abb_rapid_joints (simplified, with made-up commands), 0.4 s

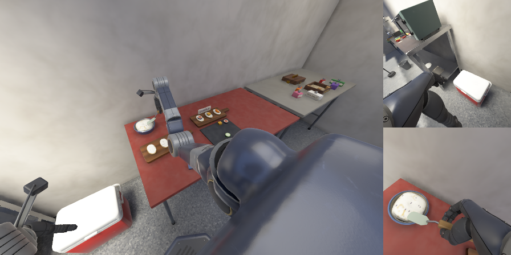R joints 20 64 10 50 -9 -79 1, 664 -459 149, -4 4 -100, 87 -48 -5, 15, tips 15 31 124, 23 61 126, 6 61 125, -10 43 56, -22 41 51. L joints 37 89 -91 125 51 -102 132, 433 130 173, 18 -21 -96, -73 -68 1, 96, tips 15 12 123, 21 -106 124, 4 -106 125, -13 -107 122, -28 -104 102. Torso joints 496. Base. Head -51 43. Camera 87 -65 623, 46 -57 -68, -78 -63 0
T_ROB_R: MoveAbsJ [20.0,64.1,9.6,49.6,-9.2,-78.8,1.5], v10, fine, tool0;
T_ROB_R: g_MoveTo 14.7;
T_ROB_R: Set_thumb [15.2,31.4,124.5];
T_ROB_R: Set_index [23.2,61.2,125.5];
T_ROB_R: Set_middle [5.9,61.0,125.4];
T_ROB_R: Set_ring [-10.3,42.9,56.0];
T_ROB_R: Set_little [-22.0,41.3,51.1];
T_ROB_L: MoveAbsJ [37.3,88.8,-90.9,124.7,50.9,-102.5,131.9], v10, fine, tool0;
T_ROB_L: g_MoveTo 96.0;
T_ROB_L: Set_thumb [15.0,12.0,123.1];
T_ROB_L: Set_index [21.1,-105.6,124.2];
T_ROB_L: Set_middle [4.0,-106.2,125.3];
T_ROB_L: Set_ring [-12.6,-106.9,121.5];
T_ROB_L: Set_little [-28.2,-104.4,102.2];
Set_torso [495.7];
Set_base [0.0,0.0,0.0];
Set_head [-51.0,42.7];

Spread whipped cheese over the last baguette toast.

T_ROB_R: MoveAbsJ [18.2,77.2,3.8,26.0,-16.7,-69.9,7.3], v300, fine, tool0;
T_ROB_R: g_MoveTo 0.3;
T_ROB_R: Set_thumb [16.8,51.3,118.1];
T_ROB_R: Set_index [21.7,51.0,122.3];
T_ROB_R: Set_middle [5.8,51.2,120.7];
T_ROB_R: Set_ring [-10.6,42.4,55.6];
T_ROB_R: Set_little [-21.5,41.3,51.0];
T_ROB_L: MoveAbsJ [37.3,88.8,-90.9,124.8,50.9,-102.6,132.0], v10, fine, tool0;
